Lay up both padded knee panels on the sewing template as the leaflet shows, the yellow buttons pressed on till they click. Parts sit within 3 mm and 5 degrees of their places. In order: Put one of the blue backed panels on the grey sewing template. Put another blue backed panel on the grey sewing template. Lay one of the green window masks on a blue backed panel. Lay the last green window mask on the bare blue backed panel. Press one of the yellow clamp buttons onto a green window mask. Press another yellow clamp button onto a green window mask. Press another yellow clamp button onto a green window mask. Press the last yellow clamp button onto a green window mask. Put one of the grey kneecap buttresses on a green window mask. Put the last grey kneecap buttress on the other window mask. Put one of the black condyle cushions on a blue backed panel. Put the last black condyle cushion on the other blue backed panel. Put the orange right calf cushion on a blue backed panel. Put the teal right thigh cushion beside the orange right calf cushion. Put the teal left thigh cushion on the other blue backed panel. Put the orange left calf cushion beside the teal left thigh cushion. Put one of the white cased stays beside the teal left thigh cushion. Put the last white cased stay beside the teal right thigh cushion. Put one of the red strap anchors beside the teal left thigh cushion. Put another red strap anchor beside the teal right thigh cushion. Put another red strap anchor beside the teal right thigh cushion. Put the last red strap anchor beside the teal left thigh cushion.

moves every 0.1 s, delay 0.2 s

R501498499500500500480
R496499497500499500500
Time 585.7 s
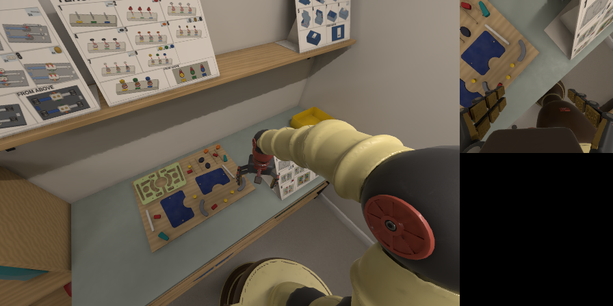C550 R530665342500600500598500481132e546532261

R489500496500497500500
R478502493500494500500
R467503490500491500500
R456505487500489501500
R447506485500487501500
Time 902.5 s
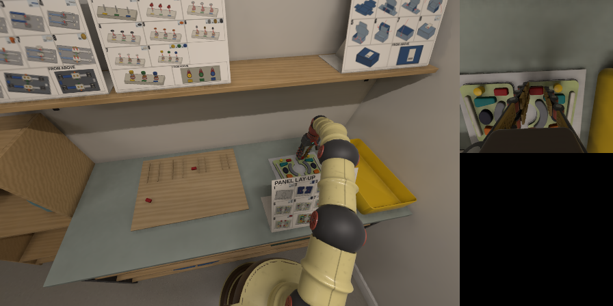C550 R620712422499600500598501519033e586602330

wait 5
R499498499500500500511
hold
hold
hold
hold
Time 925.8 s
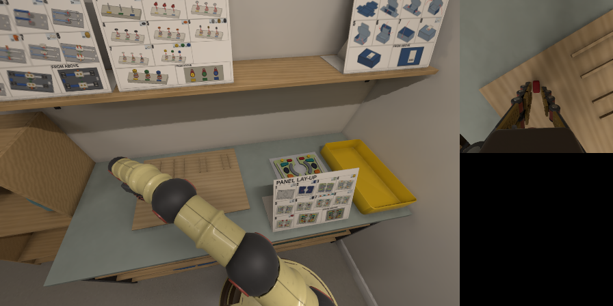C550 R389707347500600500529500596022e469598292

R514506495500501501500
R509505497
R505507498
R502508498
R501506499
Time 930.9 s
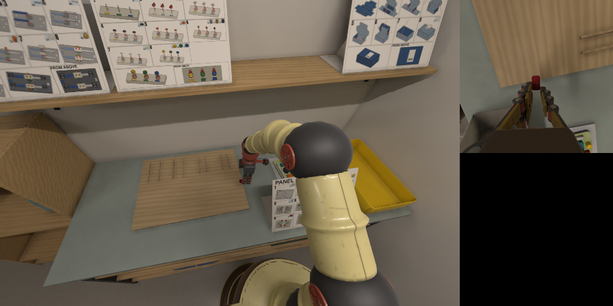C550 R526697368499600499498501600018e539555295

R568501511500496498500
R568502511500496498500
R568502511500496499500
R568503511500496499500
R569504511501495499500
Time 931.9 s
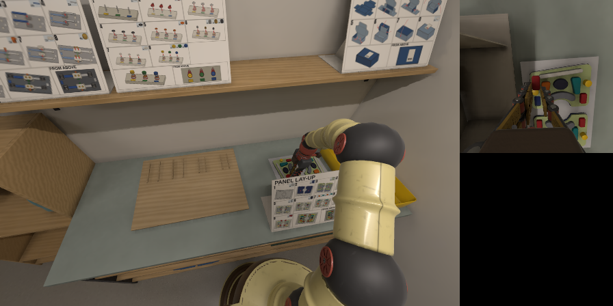C550 R595702380499600500483500599018e571563304

R529509504501500499500
R517509503
R507507502
R502503500
hold
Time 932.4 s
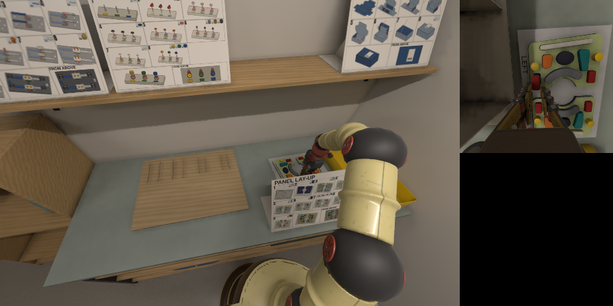C550 R611707382500600500481500598018e580570308

R499498499500501500500
hold
hold
hold
hold
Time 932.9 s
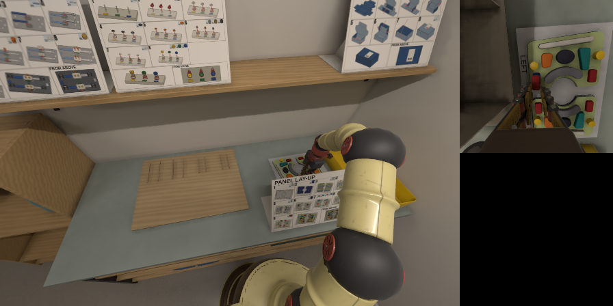C550 R611708383500600500482500598018e581571309

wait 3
R499498499
R498499500
hold
hold
R500498499
hold
hold
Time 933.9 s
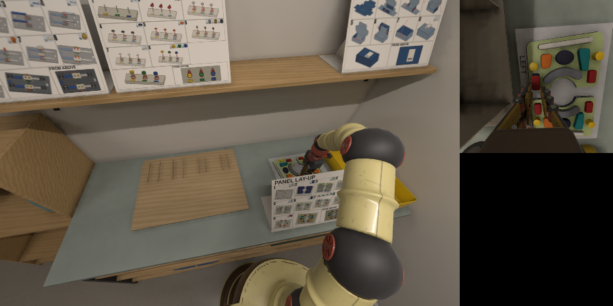C550 R611708383500600500482500598018e581571309

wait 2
R500502498
R500506498501499500500
R500509498
R499509499
R499507499
R499505499
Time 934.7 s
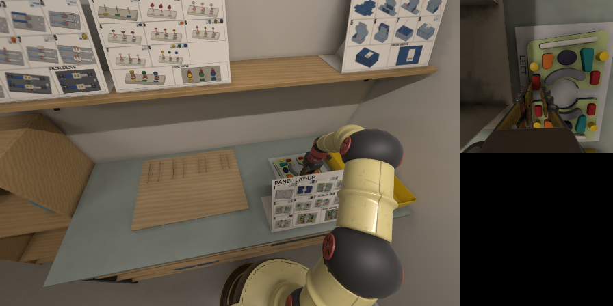C550 R611711383500600500481500598018e581572310

R500502499
R500502499
hold
hold
hold
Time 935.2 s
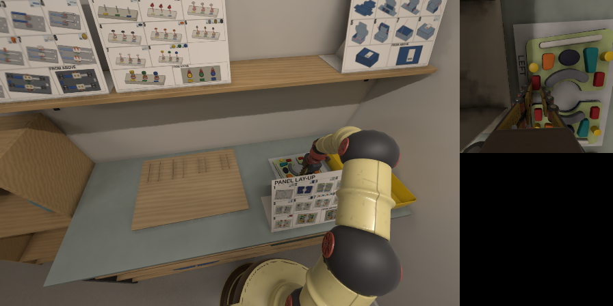C550 R611714383500600500481500598018e582574311

hold
hold
R500498499500500500510
R500498499500500500505
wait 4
R499496499
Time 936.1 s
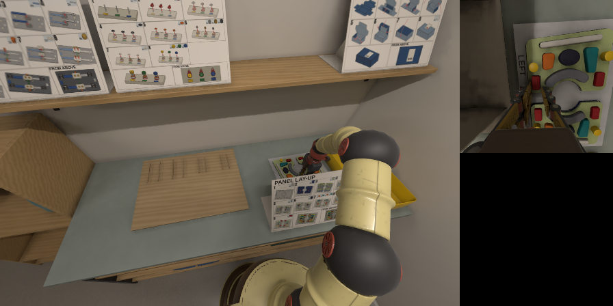C550 R611714383500600500481500598026e582574311

R499493499
R500489499
R500486499
R500484499
R500485499
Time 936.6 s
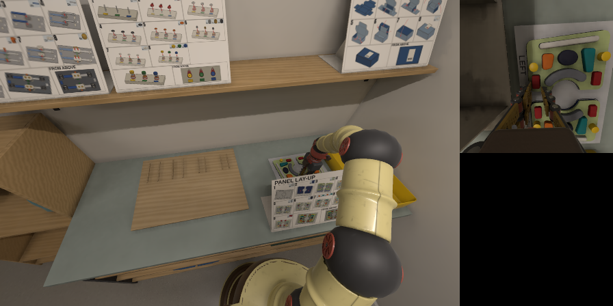C550 R611711383500600500481500598023e581573310

R500489499
R500494499
hold
hold
R500491500500500500540
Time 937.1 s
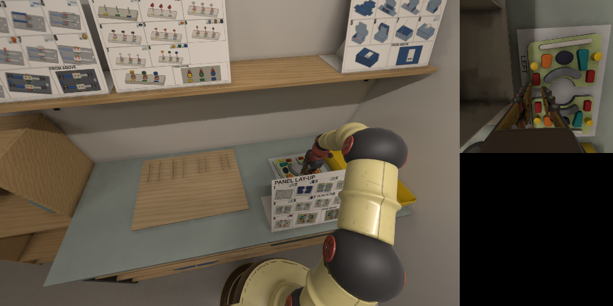C550 R611706383500600500481500598023e581570308

R500482501500500500540
R502471503500500500540
R504465506500500500540
R510459517500500500540
R516459527500500500540
R520471534500500500540
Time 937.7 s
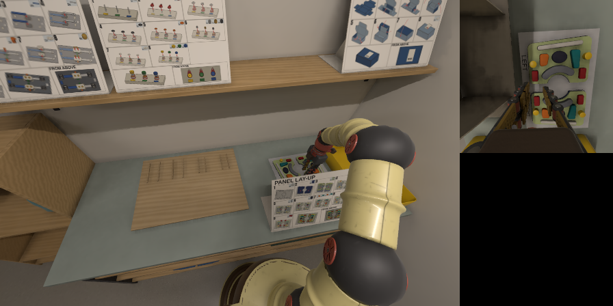C550 R612694385500600501481499598039e580565306

R522485535499500500540
R519500530499500500540
R514508522500500500540
R507511511501500500540
R503508504501500500533
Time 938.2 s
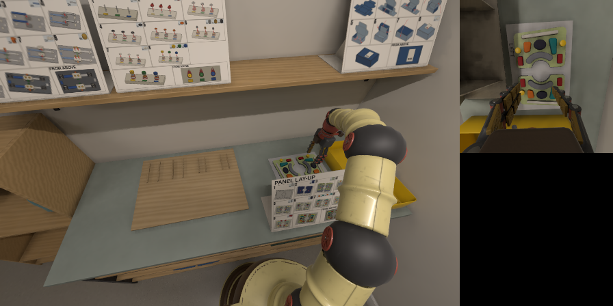C550 R621685400500600499481501598079e584572313

R500504500
hold
R499499500501500499500
hold
hold
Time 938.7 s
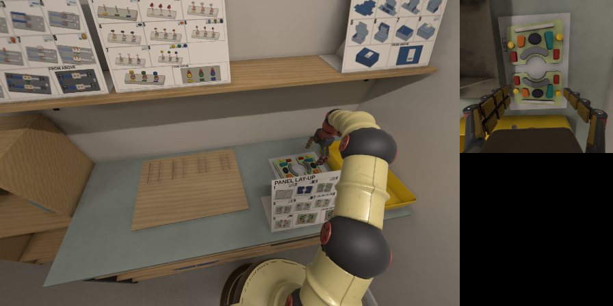C550 R623689404499600499481500598121e585577316

hold
hold
hold
hold
hold
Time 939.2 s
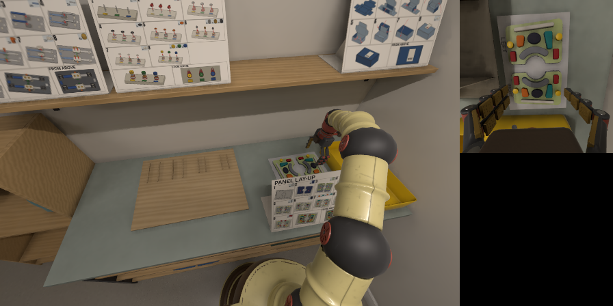C550 R623689404500600500481500598121e585576316

hold
hold
hold
hold
hold
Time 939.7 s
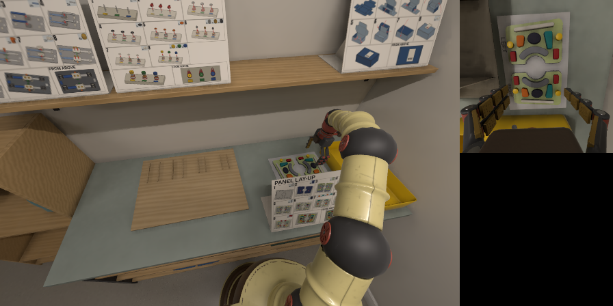C550 R623689404500600500481500598121e585576316

done
